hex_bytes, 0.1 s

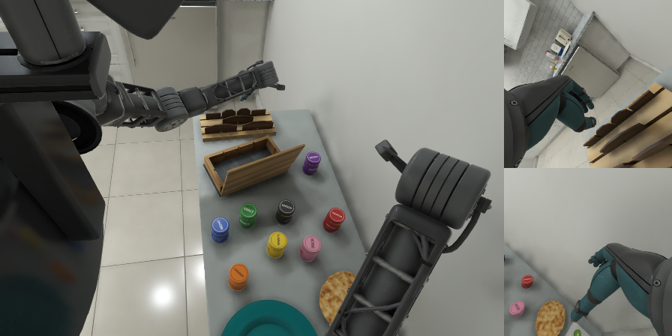R 330 458 272, 4 99 9, 92 -7 39, 96, tips 15 -12 123, 21 106 124, 4 106 125, -13 107 122. L 27 802 982, -34 94 3, 17 9 -98, 17, tips 15 -31 124, 23 -63 126, 7 -63 125, -10 -40 66. Base. Camera 943, 7 79 61, 100 -8 0

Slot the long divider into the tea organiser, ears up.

800800800800800800000800800800800800800800800800800800800800800800800800800D1E8008008008008008008008008008008008008237FD801
